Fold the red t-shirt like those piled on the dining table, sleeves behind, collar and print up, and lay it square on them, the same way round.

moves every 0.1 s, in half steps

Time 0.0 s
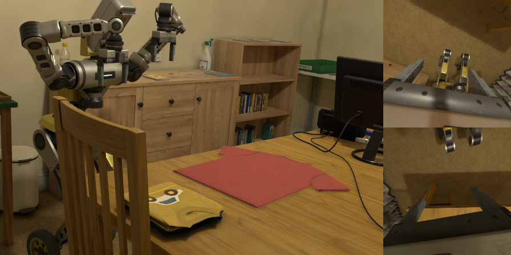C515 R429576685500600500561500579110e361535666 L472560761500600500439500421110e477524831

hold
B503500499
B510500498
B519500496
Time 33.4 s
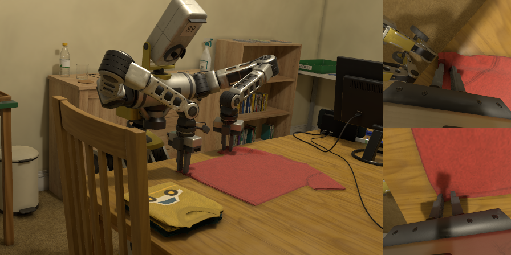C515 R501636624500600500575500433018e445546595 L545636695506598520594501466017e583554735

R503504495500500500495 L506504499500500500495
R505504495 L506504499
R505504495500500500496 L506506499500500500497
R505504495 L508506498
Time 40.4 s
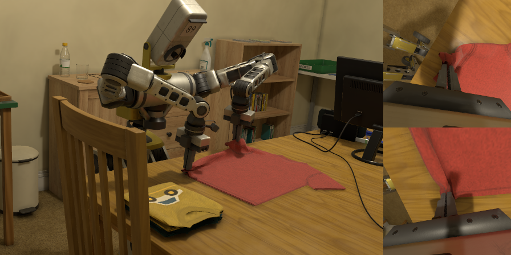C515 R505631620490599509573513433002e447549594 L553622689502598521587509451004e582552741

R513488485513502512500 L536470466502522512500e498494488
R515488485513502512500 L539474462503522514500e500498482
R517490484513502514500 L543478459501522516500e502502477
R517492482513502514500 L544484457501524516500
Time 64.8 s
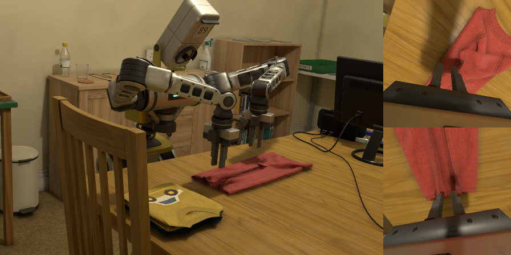C515 R528621601500600500570500429022e460549583 L567621665501600500591499458021e594554731

R488500511505518493500 L517490462500506500500
R482500512507524493500 L521488453500508500500
R482502512507526493503 L522488449500510500503
R482502514504528491500 L522490445500512500500
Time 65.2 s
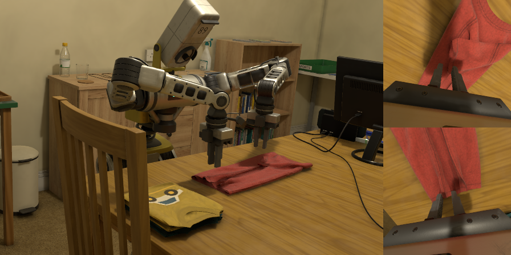C515 R525621604505600503558500418023e455549582 L571619656501600500588500452024e594554723

R482500512504528491500e467492500 L517488442500512500500
R482498514506530491500e470490502 L513490440500512500500
R484500513506530491500 L510492439500514500500
R484500513504530491500 L506492438500516500500
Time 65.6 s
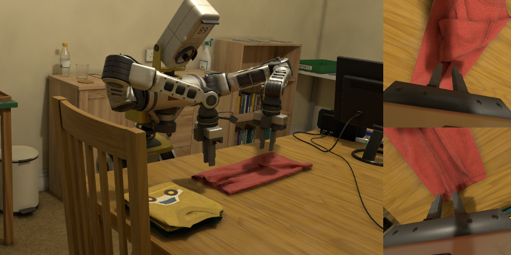C515 R522621606512599505541499409025e448548582 L574617645500600500584500445024e592553712

R486500511504532491500 L500494439500518500500
R487500509504534489500 L492496440500518500500e480496441
R489500508502534489500 L486498440498518500503
R491500508502534489500 L478498439498520500500
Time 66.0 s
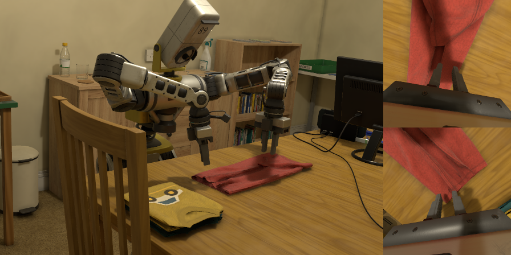C515 R518621608522598503514500401025e442547582 L573616630500600501575500434027e588553699

R491502506502534489503 L470502439500522500500
R493504504500534490500 L460506432500526500500
R495504505500536490500 L453506428498528502500
R495506505500536488500e498488509 L451510426496528503500
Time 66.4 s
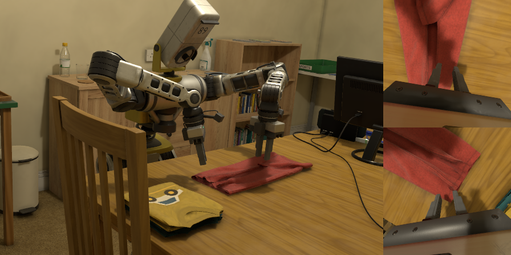C515 R517622610530595497489500401028e439546583 L565617615499600501561501421027e582556685

R495508505498536488500 L448512425496528503500
R497510505496534489500 L449512427496528503500
R498510502496532491500 L454514434498528502500
R498510502498532492500 L460514443498528500500
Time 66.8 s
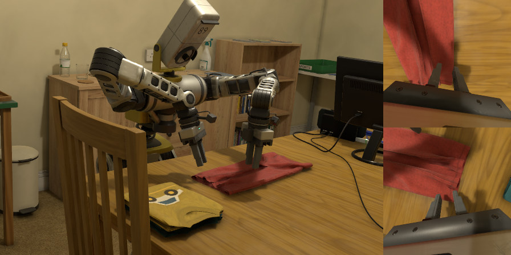C515 R516624611535592486464500407028e440544584 L554619600497600500543501410027e571561670

R498512502499530494500 L464516452498526500500
R500512500497528495500 L468518461498524502500
R500514500497526496500e531494504 L469520469498522502500
R500516500500522498500e531496504 L469524476498522500500
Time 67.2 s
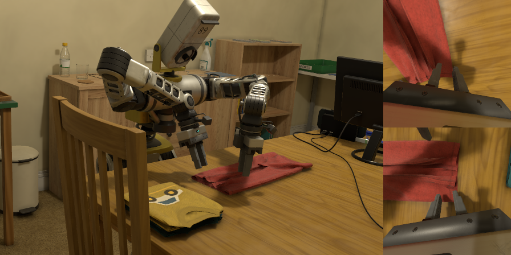C515 R516626611535591477445500416028e446543585 L547623591495600500525501403027e561566662

R502516498500520498500 L469526480498520500500
R502514498498520498500 L472528483498518500500
R502514500498518498500 L473530487500518500500
R504514499500516498500 L474530493500516502500
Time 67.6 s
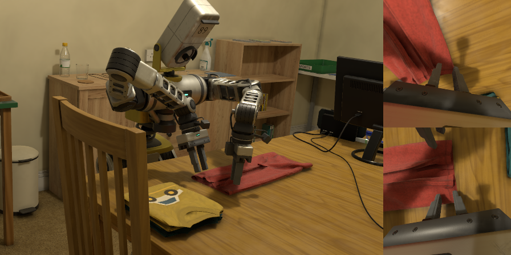C515 R516629611533590472435500424028e452543585 L541628588495600500513500401027e555570658

R503514495500514498500 L479526496500514502500
R502510498500510500500 L489516498
L496504499
hold
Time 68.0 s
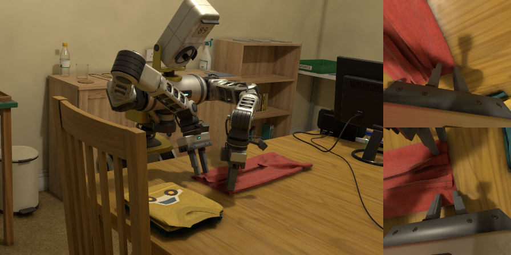C515 R517632610531590469428500430028e455545585 L538633587494600501505501400027e553573657

hold
R498502500 L500502500
R498508500 L500510502
R498514500 L501518504
R498514500 L502520502
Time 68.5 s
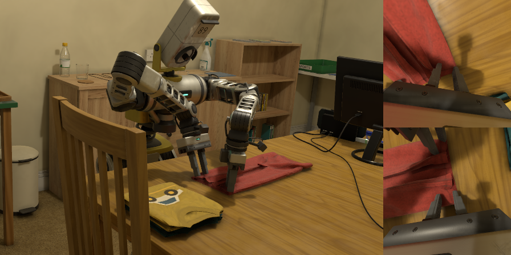C515 R517633610531590469428500430028e456546584 L538634587494600501505501400027e554573657

R498510502 L500516502
R498504502
R500502500 L500506502500502500500
R500502498
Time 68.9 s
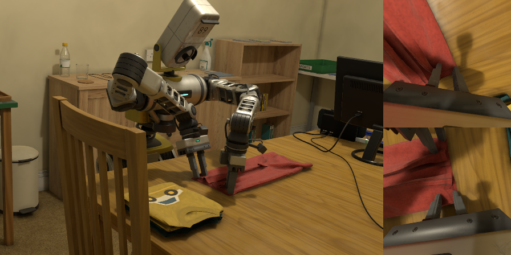C515 R516634610531590469428500430028e457546584 L538636587494600500504500400027e554574658

R502504498 L500508500
hold
hold
R500504500500500500492 L500508502500500500493
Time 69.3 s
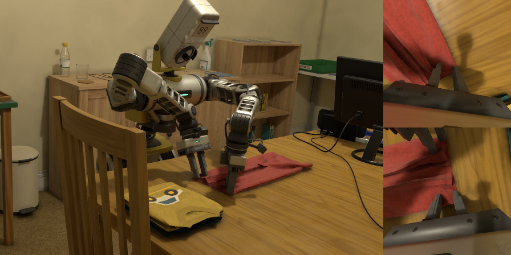C515 R516635610531590469428500430028e456547584 L538636587494600500504500400027e554574658

R502504500 L501506504
R504504501500500500490 L501506506502500500490
R507506503500500502495 L499506506
R507506505500500502491 L500506508500500500494
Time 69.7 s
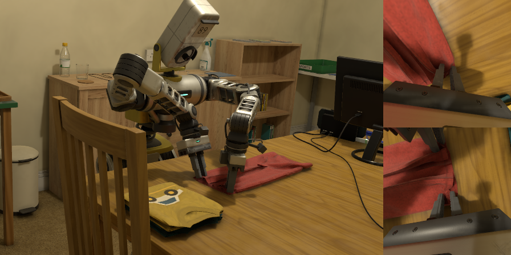C515 R517635611531590469428500430015e458547584 L538636588495600500504500400015e555573658

R507506505 L500508508
R505506503500500500497 L500508508502500500497
R505506503 L500508508
R505506503 L500508508
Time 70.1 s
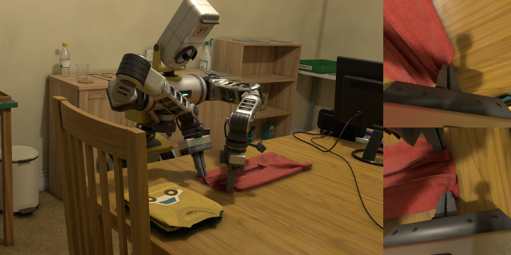C515 R518635611531590468429500430003e459547584 L538636589495600500504500400004e557573659

R505506505
L499508506
R502506502
hold
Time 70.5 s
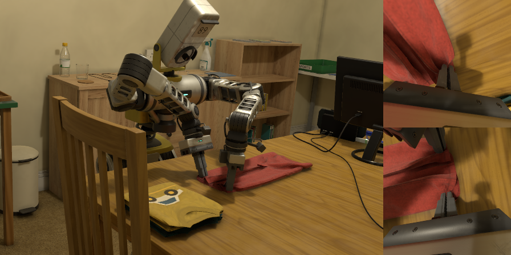C515 R519635612531590468428500430003e460547585 L538636590495600500504500400004e558572660

L500506502
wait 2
R505494503 L505494505500500502500
R507480507500498498500 L510482508501500504500
R512470510497498495500 L514470509499500506500
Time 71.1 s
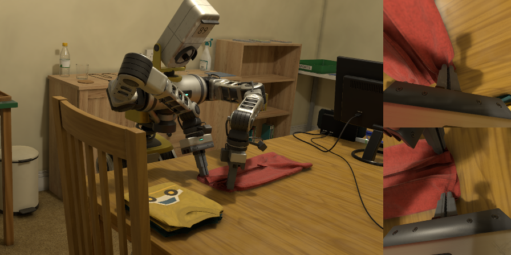C515 R520633613531589468429500430003e460546585 L539634591494600500505500400004e560572661

R513466514495500495500 L513466512499500506500
R516464517495500495500 L519464515
R520462520495500495500 L522462518501500504500
R525460524495500497500e520470527 L527458523499500506500
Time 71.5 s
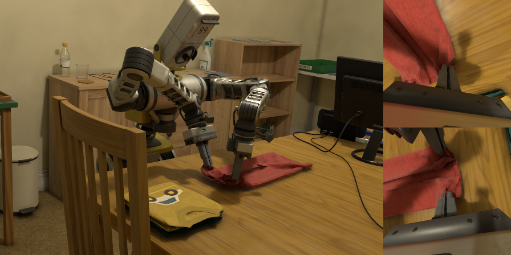C515 R523625616535587465429500430003e462542588 L542626594490600500505500400004e565568664

R530460529495500497500e524468530 L532460528500500508500
R533458534497500496500e529472531 L539458533500500508500
R538460537497500496500 L542460537502500508500
R543462542499500496500 L547460542500500508500
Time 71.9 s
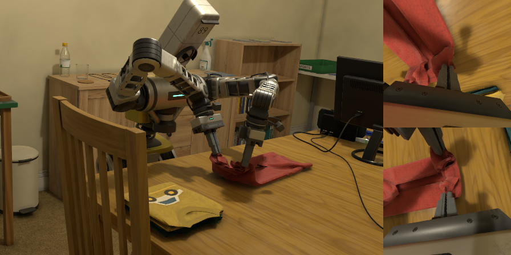C515 R530616623537585463429500430003e469535595 L550617601484599499505500400004e573564672

R546462548501500496500 L552462547500502510500
R551464551503500495500 L557466552498502511500
R556470554505500493500 L560470555498502511500
R560474557505500493500e545492542 L561474561498504511500
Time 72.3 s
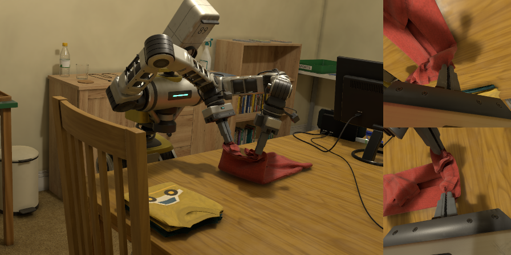C515 R541609634540584464429504430003e477533602 L562610612477597498504499400004e584562684

R563478561507500493500e546494546 L563476563496504511500
R563484563508500490500 L566482564496504509500
R563488563510500490500 L566488564498504509500
R563494563513498491500 L566496564497504507500
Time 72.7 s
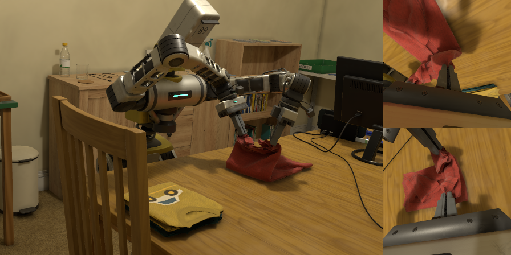C515 R554605648545584469429512431003e487533612 L576606626470595496501496400004e592564699

R563500561515498491500 L566500564497506505500e521506565
R561506559518498490500 L563506561495506505500e518506560
R556512556520498490500 L560510557495506505500
R553516553520498490500 L556518554496506503500
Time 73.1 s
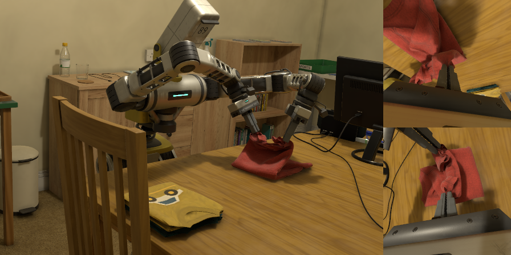C515 R567606661551584480431526432003e496538617 L590606639466594494497492400004e596566713

R550522549518498490500 L553522551496506501500
R545524544517498493500 L546524546494506501500
R540528539517496493500 L543526542494506501500
R535528534517496493500 L538530535494506499500
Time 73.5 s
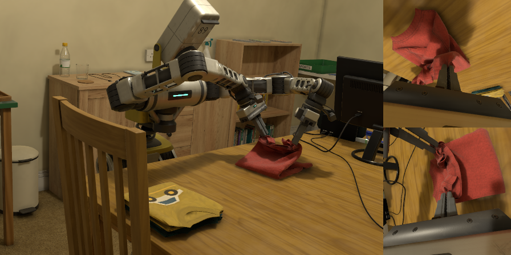C515 R577611670556583492434538435003e503546621 L600612649464593491492488401004e598570722

R531530531515496495500 L532532530496506499500
R526532528513496495500 L526532528496506499500
R521532522513496495500 L523532522494506501500
R516530517513496495500 L518530517494506501500
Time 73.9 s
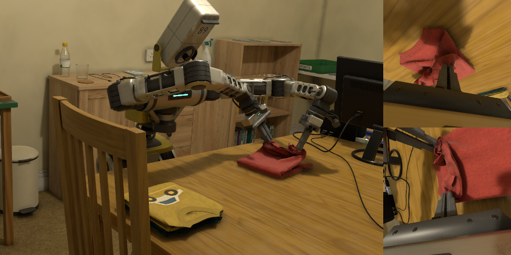C515 R583618676559581503437547438003e507553622 L606618655464593489488484402004e598574728

R515530513514496497500e507522496 L515530515494504501500
R512530510512496498500 L513528512494504499500
R508526509510498498500 L510526508496504501500
R503516505505498497500 L505516503498504500500
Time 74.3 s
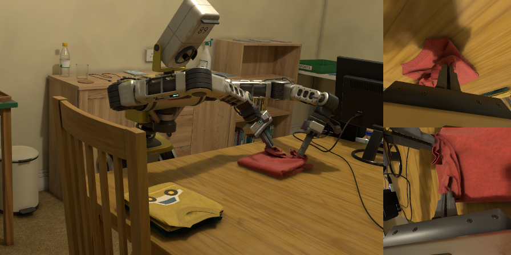C515 R586624679560579511440554441003e508558621 L609624658463592487485480403004e598576730

hold
hold
hold
hold
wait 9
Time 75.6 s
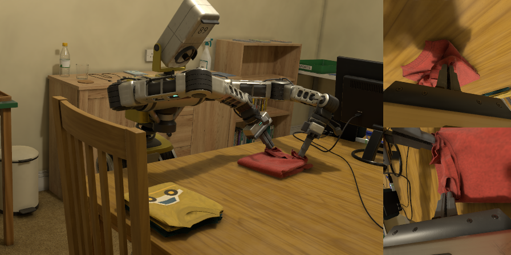C515 R586625679561579512441555441003e508558620 L609625658463592487484480403004e598577730

R502504502 L500504500500506500500
R505506503 L502510500500512500500
R505510505500500502500 L504514501500516498500
R505510507503500504507 L505512503504516497505
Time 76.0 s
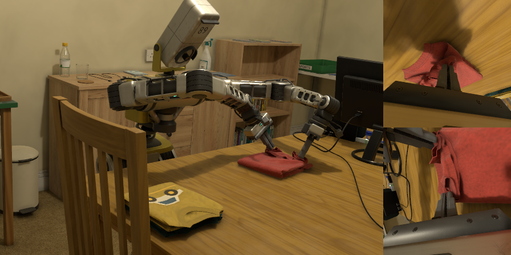C515 R586626680560579512440554441003e509559621 L609627658462592489477479405004e598577729

R506510509 L505510503506518499500
R508506509502500500507 L505506503510518498510
R508502509502498500500 L505504507513518495500
R508498509504498499500 L506500509515520493500
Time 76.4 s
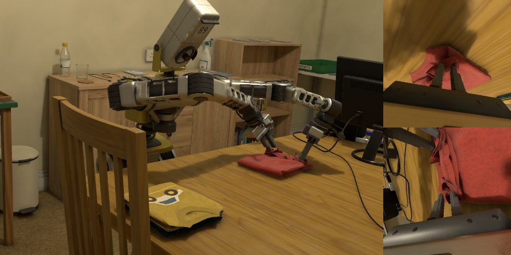C515 R588627681559579513440555442016e510561622 L610628659463593499466485407017e598577723

R512496508 L509500513517520493500
R514498509 L511502514516518491500
R514500511502498500500 L513504516515516491500e498486480
R515502513506498499500 L516502519513514493503
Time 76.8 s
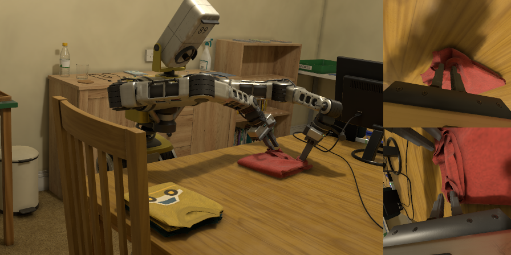C515 R591627684559579516441556442016e511563624 L613629662470594516451500413017e598575718

R517502513508498498500 L518502521507512495500
R519500515509498496500 L520502520503510493500
R519500515509498494500 L523502522501510494500
R517498515507498495500e504528499 L522500520499510496500
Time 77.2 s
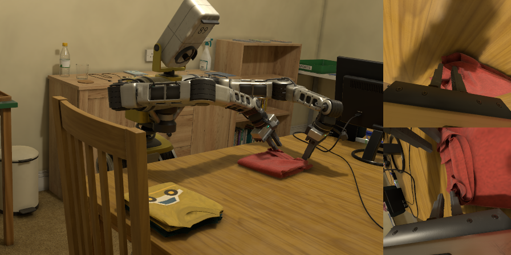C515 R594627687561576522443561445016e512566625 L617629667476595522444505417020e598574719

R515496513505500493500e504530497 L520496518498508498500
R512490510505500493503 L518488517496504501500
R506478509503502495500 L513478512495504503500
R501470504499502496506 L509470504496504503505
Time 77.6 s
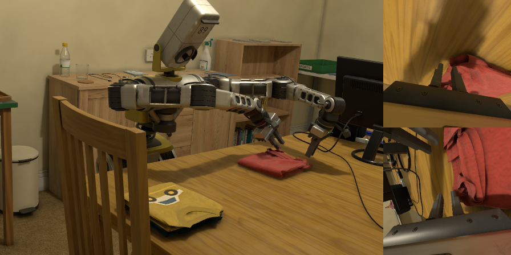C515 R597625689564573524446565447019e513570625 L621627670477595520440503420020e598573722

R491460498492504500500e496478501 L503460495496504503500
R482454489484508503506e495468503 L495452487496504503505
R470454483480510504500 L487446476498506500500
R467458480479508506500 L480450471500506500500
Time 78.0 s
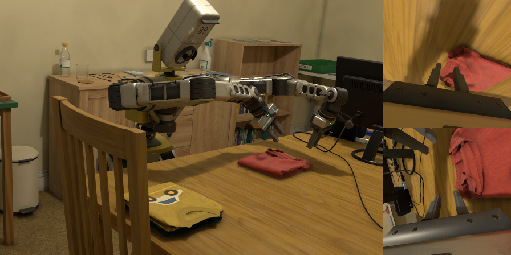C515 R593615687565575514443560444031e511563626 L620617668476595519438500422030e597570719

R478474484485504505500 L486470480
L495490493
R500500498
R500500500 L500500500
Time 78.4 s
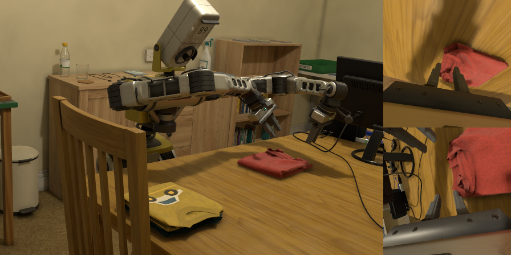C515 R590612685563577507440554441031e510559626 L618613665476595520437500423030e597568717

R500500498502500500504
R495506487503498504500
R491510473503498505504
R488512468505496505500
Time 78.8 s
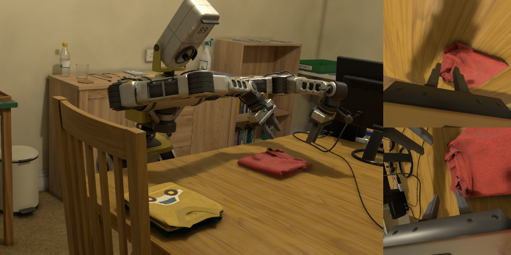C515 R589613682561578509440554441039e509559623 L618613665476595520437500423030e597568717

R488514468505496505500
R488518472505496503500
R489522476505496503500
R489528478505496503500
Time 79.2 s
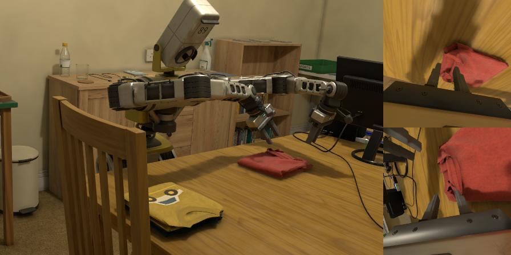C515 R587617676559580514440555442039e507562615 L618613665476595520437500423030e597568717

R492532479505496503500
R495534485504498501500
R498532492504498499500
R502526502504498499500
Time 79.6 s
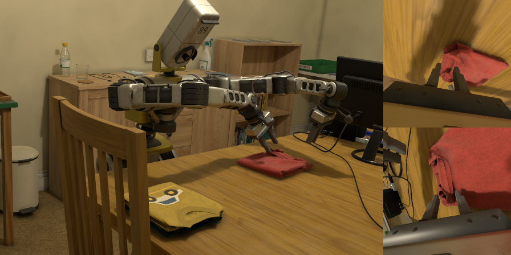C515 R586623673558580517441556442039e505567611 L618613665476595520437500423030e597568717

R510518508504500497500
R518508517504500497500
R523502522504500497500
R526498528503500495500
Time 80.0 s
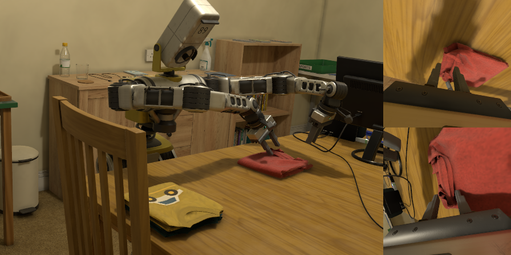C515 R589626676559578520442559444039e507570614 L618613665476595520437500423030e597568717

R528496529505500495500
R529496531507500495500e516506529
R528498529507500493500
R526498529507500493500
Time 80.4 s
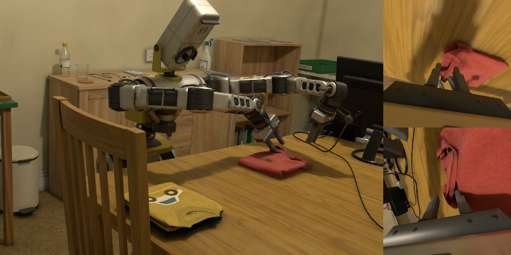C515 R595625683562575523445563446039e510572619 L618613665476595520437500423030e597568717

R526498528507500493500
R521496524507500493500
R514492518
R507484513502502498500
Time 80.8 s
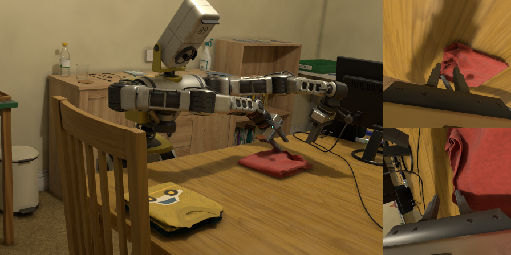C515 R599625688566571526447568449039e512574623 L618613665476595520437500423030e597568717

R500474510500502498500
R493470507496504499500
R486470503494504499503
R481472498488504502500
